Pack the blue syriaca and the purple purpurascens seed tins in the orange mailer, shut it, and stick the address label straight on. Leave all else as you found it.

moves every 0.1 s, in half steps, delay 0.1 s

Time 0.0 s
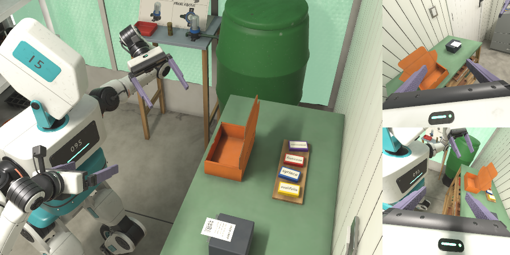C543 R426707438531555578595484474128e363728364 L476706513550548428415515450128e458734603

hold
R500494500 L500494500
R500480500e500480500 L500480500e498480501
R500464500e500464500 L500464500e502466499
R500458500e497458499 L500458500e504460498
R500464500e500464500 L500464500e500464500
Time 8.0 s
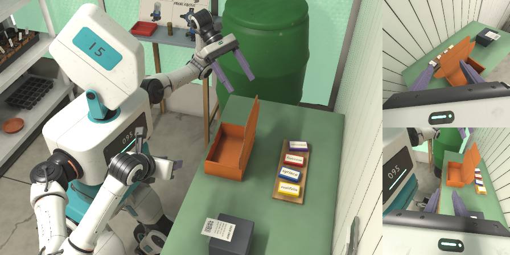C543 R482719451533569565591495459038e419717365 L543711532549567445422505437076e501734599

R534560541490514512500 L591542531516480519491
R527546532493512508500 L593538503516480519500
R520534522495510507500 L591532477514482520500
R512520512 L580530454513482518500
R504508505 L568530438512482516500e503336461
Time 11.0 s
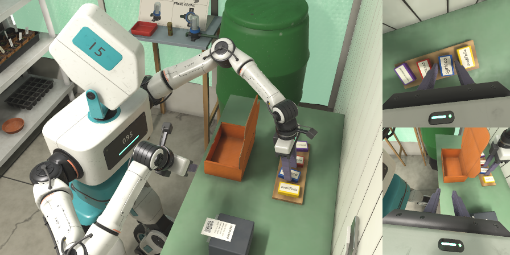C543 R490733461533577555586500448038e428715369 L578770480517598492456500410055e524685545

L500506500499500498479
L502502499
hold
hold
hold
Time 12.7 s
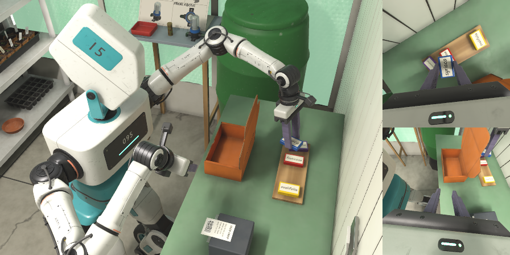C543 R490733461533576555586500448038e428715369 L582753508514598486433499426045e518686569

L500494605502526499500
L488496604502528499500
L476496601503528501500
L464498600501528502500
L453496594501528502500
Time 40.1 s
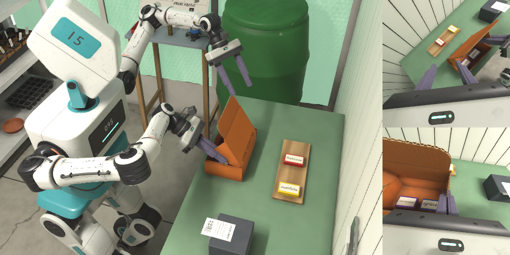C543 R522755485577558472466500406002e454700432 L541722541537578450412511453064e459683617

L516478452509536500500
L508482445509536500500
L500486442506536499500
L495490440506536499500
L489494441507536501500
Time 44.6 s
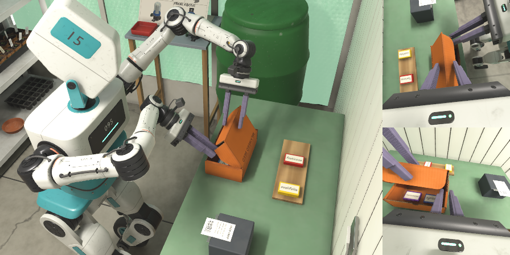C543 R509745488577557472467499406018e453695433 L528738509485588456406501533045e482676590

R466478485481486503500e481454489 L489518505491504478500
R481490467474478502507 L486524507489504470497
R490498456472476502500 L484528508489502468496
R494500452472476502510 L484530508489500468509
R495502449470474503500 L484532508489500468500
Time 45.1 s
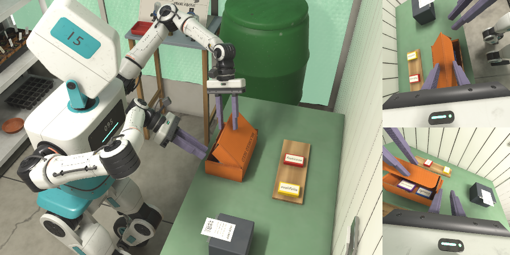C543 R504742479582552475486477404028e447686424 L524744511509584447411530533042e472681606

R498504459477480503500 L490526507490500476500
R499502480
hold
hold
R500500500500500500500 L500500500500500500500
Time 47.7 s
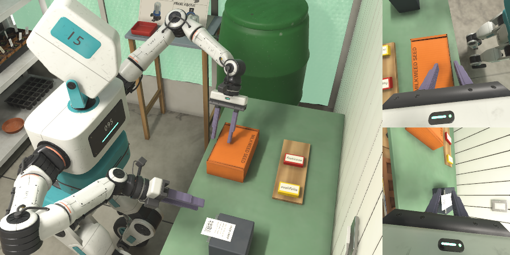C543 R498748430589546503545416470033e394693372 L519758513481588457407497536050e482682596

R482506464480482501500e435538481
R489504477487490500500e458526487
R495502489494496501500e481514494
hold
hold
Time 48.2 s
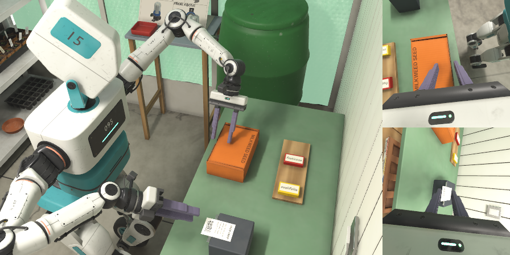C543 R495748425588547506547413483033e384700369 L519758513481588457407497536050e482682596

R500500500500500500500
hold
L500500500
L500490500
L501474502500498500500
R500500500 L503458510498492501500
L508450521496484500496
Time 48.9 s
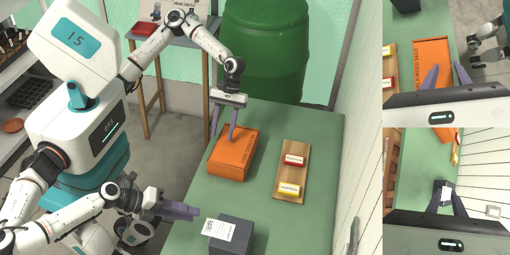C543 R495748425588547506547413483033e384700369 L519753514482588456406497533050e480681597

L515456535492476497500
L519468548490470498493
L522476558490466498500
L523478565490466498500
L524480566490466498500
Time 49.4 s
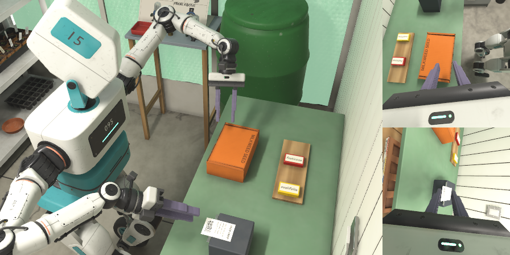C543 R495748425588547506547413483033e384700369 L524744528498583445400501505043e468687613

R502502499 L524482566490466498500
R509510496e508512498 L524482566490466498500
R517518494e513522496 L525480568490466498497
R524524490e521524498 L523482565492468497500
R529524490e523524497 L523484560492470497500e516652501
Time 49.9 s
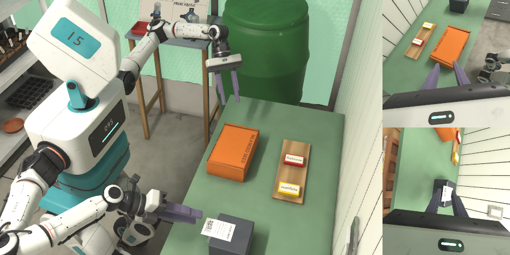C543 R499752423588547506547414483033e386703369 L531738546519577439404502473043e460715626

R529516490e520516499 L524484562493470499500e515620486
R524506490 L522486572494466501500e504584485
R517500494 L520482564493470499500e497552490
R512500497500500500467 L517486554495474498500
R507500496 L510492535497482499500
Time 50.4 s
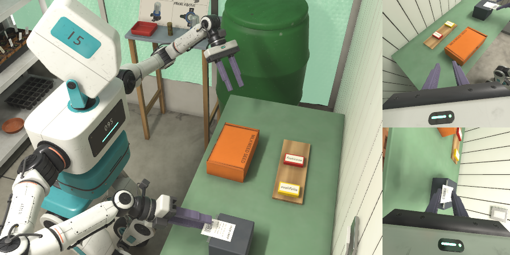C543 R505754421588547506547414483033e390705369 L537733562537571440415500447040e462738622

L506496517
R502500499 L504498507500498500500
hold
hold
hold
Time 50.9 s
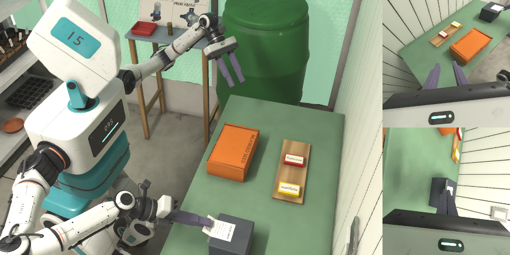C543 R505754421588547506548414483000e391705369 L538733564540570441417500444040e462739622

hold
R496486502
R493472504
R485456505 L498500501
R481444507
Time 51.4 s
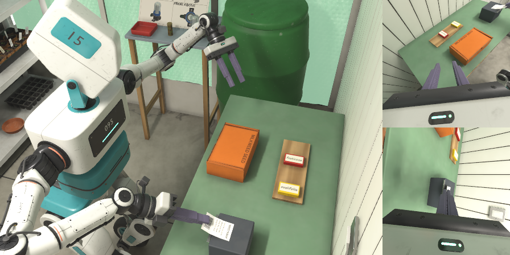C543 R503748422588547506547414483000e388703369 L538733564540571441417500444040e462739622

R479434517
R483434528
R499452561499500503500e541446520
R516474588501502506500e586436536
R527492600503502505500e606444548
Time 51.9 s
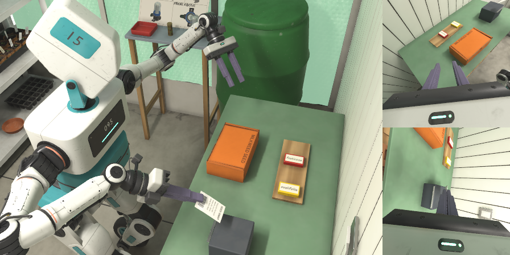C543 R502734435587549505549415483000e396691374 L538733564540571441417500444040e462739622

R531504603502502504500e610454557
R531506603502500504500e609466567
R532508602502500504500e601474573 L501500497500500500494
R532510602502500504500e592478579 L502506486500504500500
R532510602502500504500e584484586 L502510468500512500476
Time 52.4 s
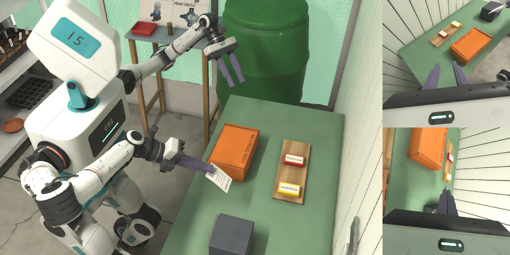C543 R510736463585553505553417481000e424681393 L538733563539571441417500445040e462738622

R532510602502500504500e574492588 L506516439500522500500
R531510599502500504500e566498588 L509522418503530501480e500406518
R525508583e550500576 L506524421503528501500e486352520
R520506568503500501500e537502562 L507520437500524500500e485334501
R519504562503500501500 L508518440499522498500e508362476
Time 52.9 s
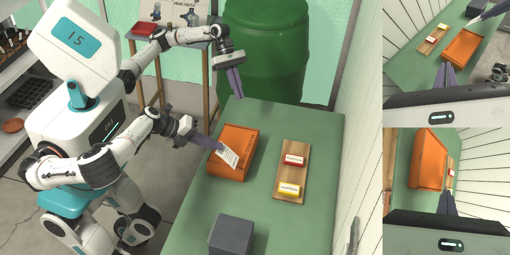C543 R518738488583555505555419479000e441680416 L539739545523573436406500466005e460708625

R523506569502500504500 L512520429499524498500e533396455
R526508581502500504500 L513524418500528500500e555424440
R524506577501500502500 L510524421500528500500e559454440
R519506562501500502500 L506520435499522498500
R512504543 L503512456497516499500
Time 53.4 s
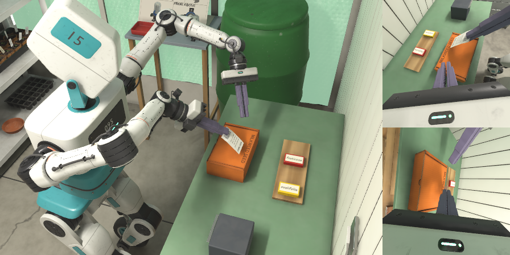C543 R524740507581558504557421478000e448683435 L542745525507574433401500489005e473688610

R507500523 L501506475
L501502488
R501500502 L500498496499502498500
R500500500
L501500502500500500500
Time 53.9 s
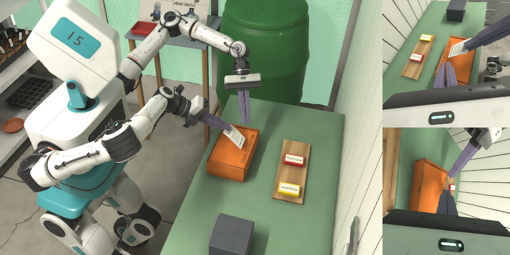C543 R525741510581558505557421478000e449683437 L542746522505573432400500494005e476688608

hold
L500500500
hold
hold
R498498501
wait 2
R500504500
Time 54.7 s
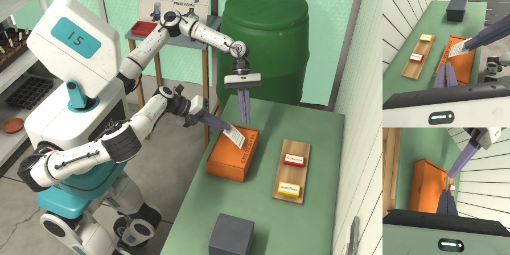C543 R525740510582558505557421478000e449683437 L542746522505573432400500493005e476688608

R500514500
R501526502 L499502498
R497532504 L497504488
R491532504 L491506478
R487532504 L487508464
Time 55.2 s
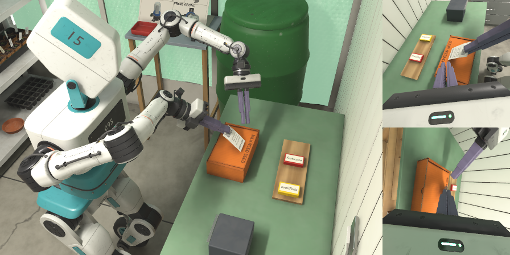C543 R525746511582558505557421478000e450686438 L541747520505573432400500493005e476688607

R485530505 L483512457
R487528504 L482514453
R492526502 L482516455
R495522503 L485520461
R498512501500500500515 L488522466
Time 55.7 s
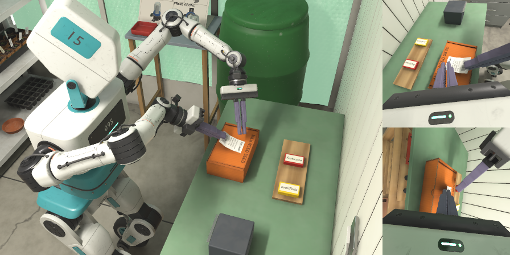C543 R522754512582558505557421478000e452689440 L537751508505573432400500493005e479685602

R498506501 L490518476
L492514484
R500502500 L496508493
hold
hold
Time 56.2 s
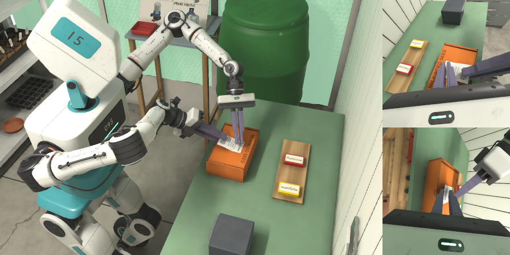C543 R521755512582558505557421478015e452690440 L535754504505573432400500493005e480685601

hold
hold
L502518499
R498500501 L502532499
R495500503 L500524500
R487498504
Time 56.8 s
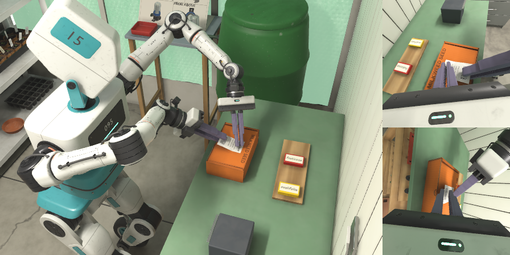C543 R521755512582558505557421478015e452689440 L535757503505572431400500493005e481686601

R481498507
R476498510501500502507
R475492508
R475484499500500500540
R473466482500500500540
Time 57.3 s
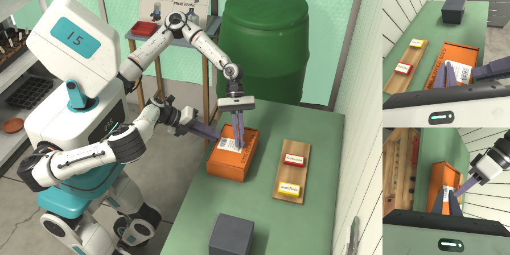C543 R515753514581558505558421478015e451687440 L535757503505572431400501493005e481686601

R470448466500500500540
R471440459500500500540e471456454 L495500503
R473440458500500500540 L489488505
R473444464500500500540 L474484511
R476454469498502501540 L459494516
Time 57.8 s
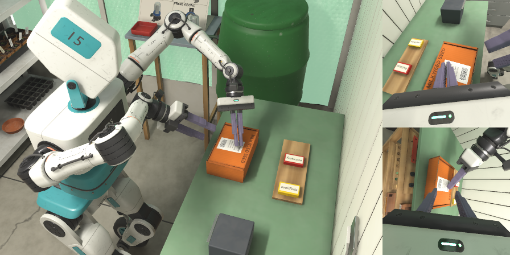C543 R507739504582557506557421478080e444677428 L533756504505573432400500493005e479685603

R485470478498502501537 L469514513
R492482488 L487530506
R496492493 L498524501
L496512502
L495498503
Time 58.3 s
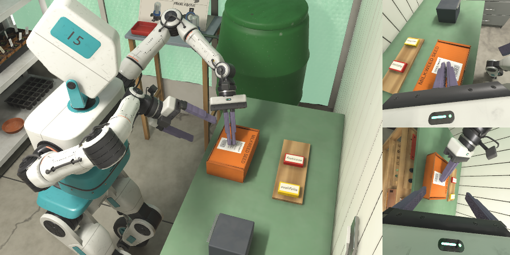C543 R503732500581558505557421478128e441675424 L528757506506572431400501493005e476686606

R503502501 L489484505
L473482509
L461492515
L470514512
L487530506
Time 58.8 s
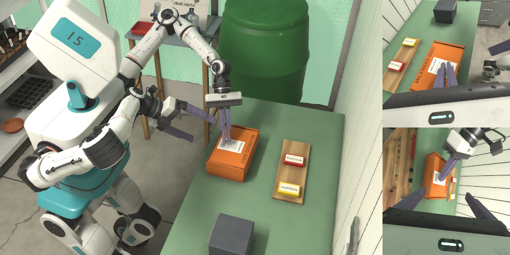C543 R503733500581558505557421478128e441675424 L522755509505573432400500493005e472686610

L496526502
hold
hold
hold
hold
hold
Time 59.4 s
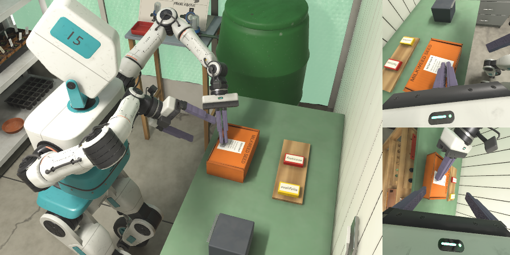C543 R503733500581558505557421478128e441675425 L521758509506572431400501493005e472687611

R503500501
R504502500
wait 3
L498498501
L498480505504500503531
L502452526
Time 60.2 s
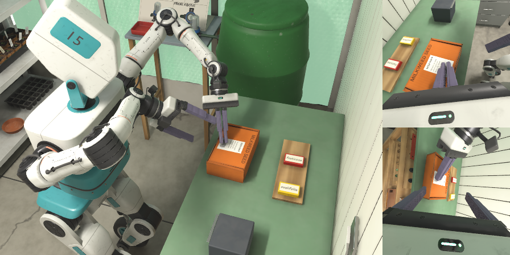C543 R504733500581558505557421478128e441675425 L521757509505573432400500493005e471686611

L502434550500500500540
L507432572500500500540
L507438583500500500540
R500500500 L505448578501502502540
L504458567501502502540
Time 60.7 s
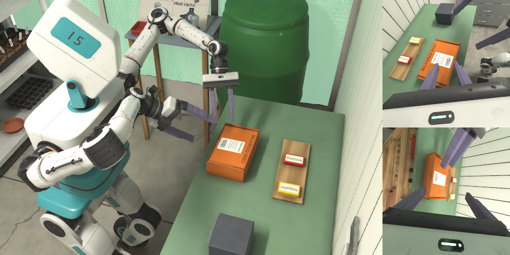C543 R504733500581558505557421478128e441675424 L522740526505573431400500493066e460693621

L504470545501500502540
L502482528503500501532
L500492513
L500498504500500500500
hold
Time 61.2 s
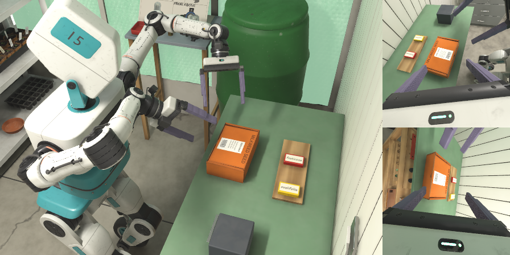C543 R504733500581558505557421478128e441675424 L523734535505573432400500493128e458696623

hold
hold
hold
hold
hold
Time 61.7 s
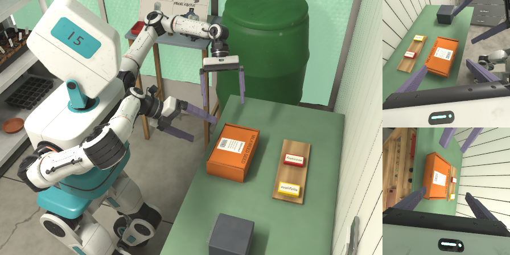C543 R504733500581558505557421478128e441675425 L523735535505573432400500493128e458696623

hold
hold
hold
hold
hold
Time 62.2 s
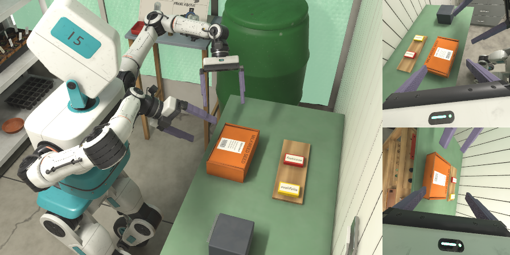C543 R504733500581558505557421478128e441675425 L523735535505573432400500493128e458696623

done
